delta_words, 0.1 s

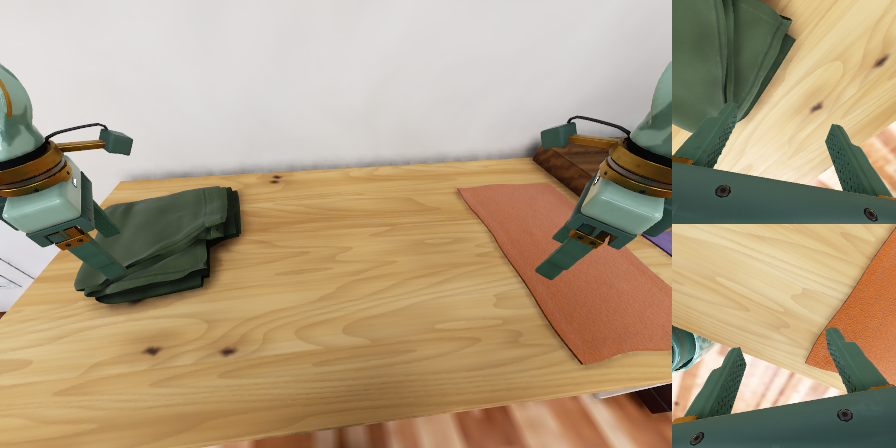R 307 265 205, -1 100 0, 72 0 70, 73. L -328 276 220, -1 100 1, 59 1 -81, 80. Base. Head -6 46. Camera 1238, 0 72 70, 100 0 0

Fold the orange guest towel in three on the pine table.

R right 1 near 1 tipaway 0 L right 1 up 1 tipaway 0 B499444500
